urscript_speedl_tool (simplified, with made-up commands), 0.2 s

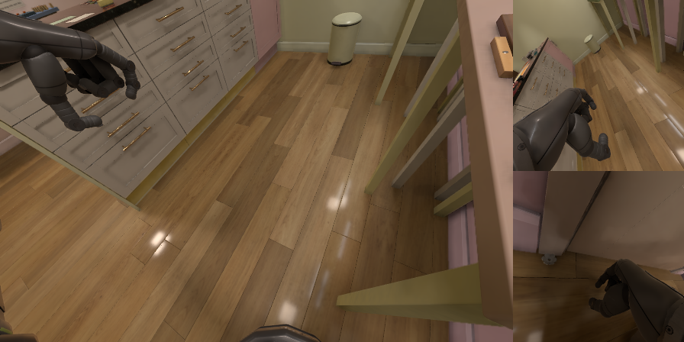R 310 968 -326, -1 100 2, 50 2 -87, 11, tips 15 28 125, 15 66 125, 6 44 74, -10 40 66, -21 39 59. L -237 134 239, 0 100 0, -41 0 -91, 33, tips 16 -13 110, 16 -80 111, 6 -44 74, -10 -40 66, -21 -39 59. Base. Head 20 26. Camera 1016, -14 79 59, 99 17 0

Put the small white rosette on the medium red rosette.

right: speedl(in_tool([0.013, -0.005, 0.002, 0.01, 0.01, -0.07]), a=5)
right: rq_move(192)
right: set_thumb([0.000, -0.048, 0.000])
right: set_index([0.000, 0.046, 0.000])
right: set_middle([0.000, 0.000, 0.000])
right: set_ring([0.000, 0.000, 0.000])
right: set_little([0.000, 0.000, 0.000])
left: speedl(in_tool([0.000, 0.000, 0.000, 0.00, 0.00, 0.00]), a=5)
left: rq_move(166)
left: set_thumb([0.000, 0.000, 0.000])
left: set_index([0.000, 0.000, 0.000])
left: set_middle([0.000, 0.000, 0.000])
left: set_ring([0.000, 0.000, 0.000])
left: set_little([0.000, 0.000, 0.000])
set_base([0.000, 0.000, 0.00])
set_head([0.00, 0.00])
